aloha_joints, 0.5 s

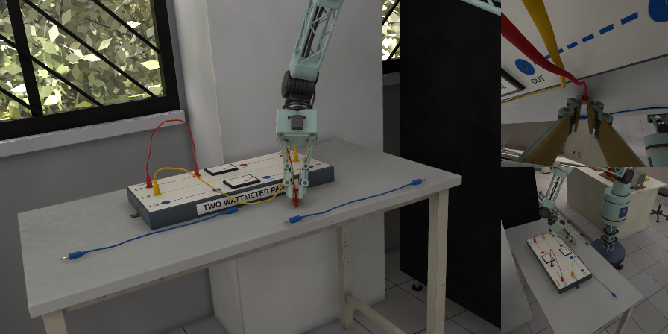R joints 84 62 86 29 66 17, 251 -705 33, 39 51 -77, -84 54 -7, 13. Torso joints 221. Camera 895 408 521, -40 -87 -30, -89 44 -9
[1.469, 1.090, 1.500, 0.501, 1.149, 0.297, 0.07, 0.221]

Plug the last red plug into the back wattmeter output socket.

[1.468, 1.076, 1.514, 0.500, 1.138, 0.293, 0.00, 0.221]
